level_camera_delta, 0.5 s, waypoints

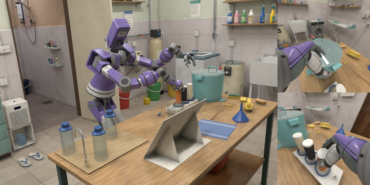R 288 564 1960, 17 86 48, 94 0 -34, 46, tips 16 17 124, 24 77 125, 6 79 125, -10 43 55. L 440 412 2195, 30 82 -49, -85 0 -53, 64, tips 15 -7 125, 24 -86 126, 6 -86 126, -10 -40 66. Base. Camera 742, -2 28 96, 100 5 0

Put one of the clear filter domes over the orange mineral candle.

R481462457495502502518t500490500i500508500m500508500r500498510 L500500500500500500501t500500500i500499500m500500500r500500500 B500500500
